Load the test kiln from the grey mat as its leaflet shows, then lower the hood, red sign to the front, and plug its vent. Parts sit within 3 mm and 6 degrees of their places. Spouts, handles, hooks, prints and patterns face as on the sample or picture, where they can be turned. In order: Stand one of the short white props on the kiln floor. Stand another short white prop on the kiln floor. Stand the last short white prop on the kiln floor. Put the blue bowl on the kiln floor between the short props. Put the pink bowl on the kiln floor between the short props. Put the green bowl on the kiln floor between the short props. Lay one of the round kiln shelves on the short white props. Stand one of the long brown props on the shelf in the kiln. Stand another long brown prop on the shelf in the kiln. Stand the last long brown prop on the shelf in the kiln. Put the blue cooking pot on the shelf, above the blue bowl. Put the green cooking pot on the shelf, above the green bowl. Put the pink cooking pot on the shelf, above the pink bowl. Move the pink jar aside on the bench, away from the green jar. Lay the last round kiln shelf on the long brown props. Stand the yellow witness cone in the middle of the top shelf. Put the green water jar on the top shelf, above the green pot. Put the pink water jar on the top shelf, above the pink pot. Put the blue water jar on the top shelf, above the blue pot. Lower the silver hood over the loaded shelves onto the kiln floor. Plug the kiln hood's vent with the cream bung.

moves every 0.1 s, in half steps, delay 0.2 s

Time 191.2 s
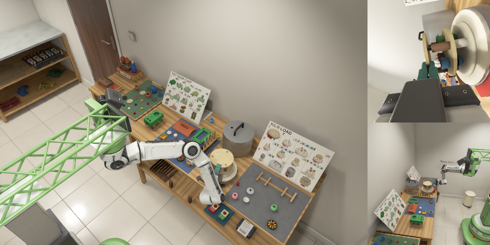C545 R544837492538499593500600501008e498764467

R500506500
hold
hold
R498498500
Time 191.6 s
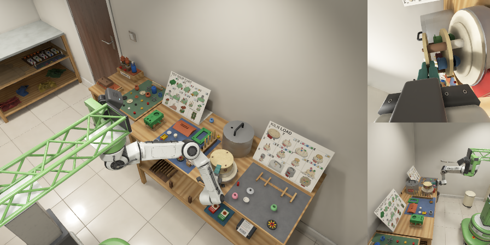C545 R544839492538499593500600501008e498766467

hold
R500500500500500500510
hold
hold
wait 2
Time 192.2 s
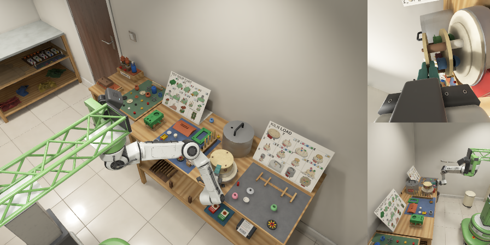C545 R544839492538499593500600501008e498765467

hold
hold
hold
R492498484
R486492468
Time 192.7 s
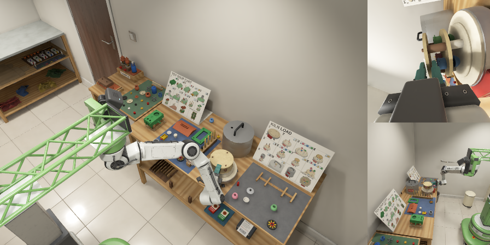C545 R544839492538499593500600501018e498766467

R488472472
R494448486
R498424496e508432514
R500414500e506420516
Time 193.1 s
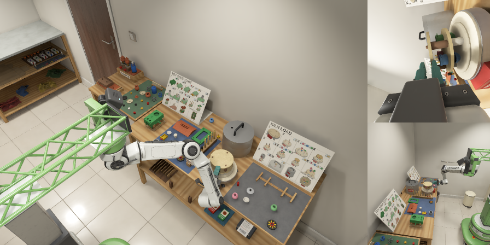C545 R542833487538499593500600501018e499761467

R500426500e502434514
R500450500e500456510
R500474500
hold
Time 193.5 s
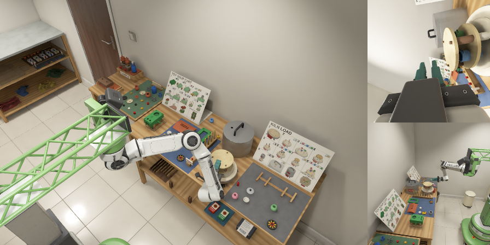C545 R542818487538500592500600500018e500747470

hold
hold
hold
hold
hold
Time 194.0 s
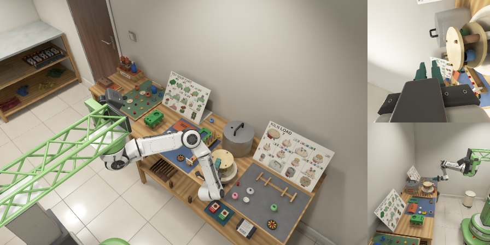C545 R542817487538499593500600501018e500746470

hold
B501500500
R500500500 B504499500
B508497500
B512496500
B516495500
B520493500
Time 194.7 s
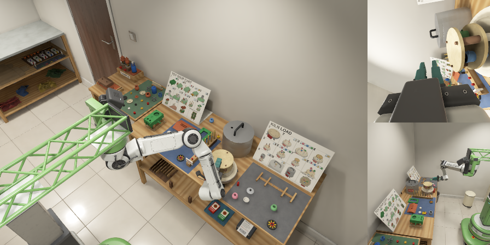C545 R545817488538499593500600501018e503747472

B524492500
B527491500
B529490500
B532489500
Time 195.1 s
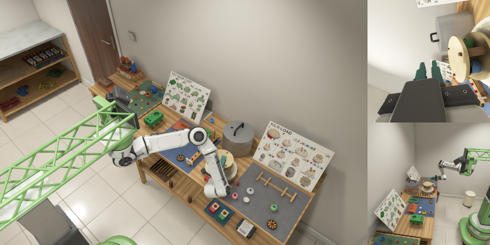C545 R553817493538499593500600501018e512747477

B534489500
B536488500
B537488500
B538488500
